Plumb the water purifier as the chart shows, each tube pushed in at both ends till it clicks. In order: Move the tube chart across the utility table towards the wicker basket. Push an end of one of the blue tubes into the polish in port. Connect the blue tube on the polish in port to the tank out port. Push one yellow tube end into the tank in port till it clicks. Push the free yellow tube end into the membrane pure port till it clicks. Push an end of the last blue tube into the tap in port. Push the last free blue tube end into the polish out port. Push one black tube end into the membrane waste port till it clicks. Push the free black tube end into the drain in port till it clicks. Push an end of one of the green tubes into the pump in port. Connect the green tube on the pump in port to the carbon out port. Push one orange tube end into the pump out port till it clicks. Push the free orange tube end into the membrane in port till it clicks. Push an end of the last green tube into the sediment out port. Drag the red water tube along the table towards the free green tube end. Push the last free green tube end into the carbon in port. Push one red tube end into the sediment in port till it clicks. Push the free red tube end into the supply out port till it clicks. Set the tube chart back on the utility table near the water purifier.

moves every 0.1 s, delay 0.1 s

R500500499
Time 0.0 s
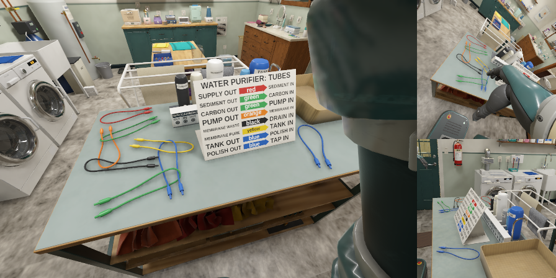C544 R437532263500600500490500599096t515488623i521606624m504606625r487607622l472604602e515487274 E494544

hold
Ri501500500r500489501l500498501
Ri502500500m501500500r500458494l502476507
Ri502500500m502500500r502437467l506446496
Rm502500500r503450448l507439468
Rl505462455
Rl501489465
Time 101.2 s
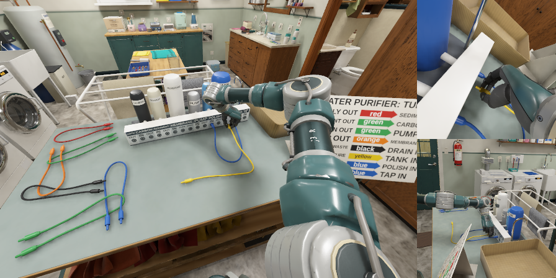C543 R526622405495600505595503532008t515536623i523559625m506559624r490543556l478542551e560549336 E464543

R497499507499500500500
R496499508
R497499507
R497499505
R498499504
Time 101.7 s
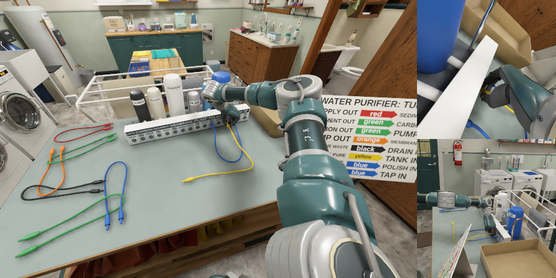C543 R524622409495600504595504532008t515536623i523559625m506559624r490543556l478542551e556550337 E464543

hold
hold
hold
Ri499493497m500493497
hold
R500499499t502524490i498488495m500489495
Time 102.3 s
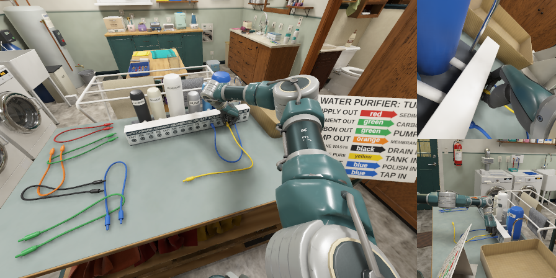C543 R524622410495600504595504532008t515536623i524559625m506559624r490543556l478542551e555550337 E464543

Rt503529487i498486495m499487494
R499499500501501500500t503530486i498485494m499485493
R498498501501503500500
R498498502500504500500
R497499504500505500500
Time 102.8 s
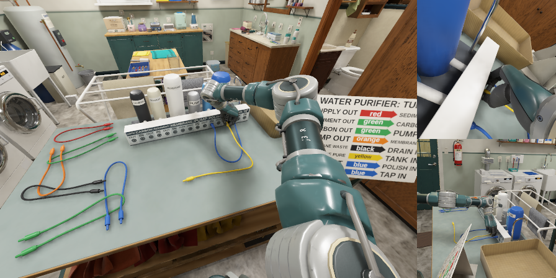C543 R524622410495600504596503528007t514536623i525558625m505559624r490543556l478542551e553550338 E464543

R497499505501504500500
hold
hold
hold
R499499499t503516495i498493498m500492497
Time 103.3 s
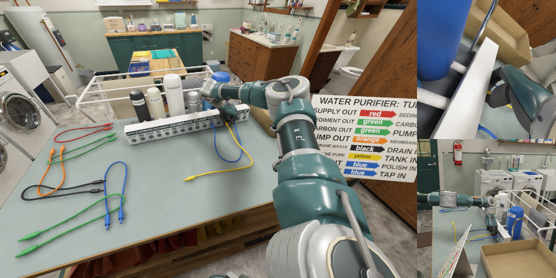C543 R523622412495600505597503525007t513536623i525558624m505559624r490543556l478542551e551551339 E464543

R500499497t499500500i500499500m500499500
Rt500499500i500501500m500501500
R500499497500501500500t500499500i500501500m500502500
R500499497t500499499i500502499m500502499
R500499496501502500500t500498500i500502500m500502500
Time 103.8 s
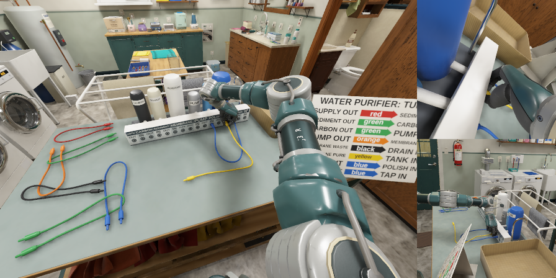C543 R523622411495600505597503524012t513534624i525561625m505562625r490543556l478542551e552551338 E464543

R502500490503507500500t500497500i500503500m500502500
R504501485506512499500i500502500
R505502483507515498500t500497500i500501500r500499502l500499501
R504501484506514498500t501498500m501500500r500499504l500499504
R502501489503509499500i499501500r500498507l500499503
